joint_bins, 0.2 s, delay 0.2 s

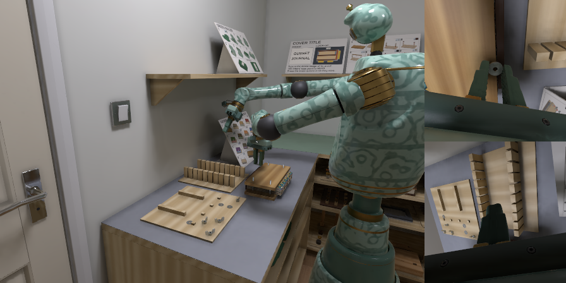R joints 88 9 -90 42 -92 68 3, 661 -28 230, 23 50 -84, 14 -87 -48, 0. L joints 67 9 -82 78 96 -106 -1, 461 3 99, 1 0 -100, 97 -22 1, 20. Torso joints 407. Base. Camera 42 1115 507, 50 -83 -25, -85 -52 0

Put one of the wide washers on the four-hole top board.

128 127 128 127 128 128 128 0 127 107 126 109 124 131 129 32 128 128 128 128
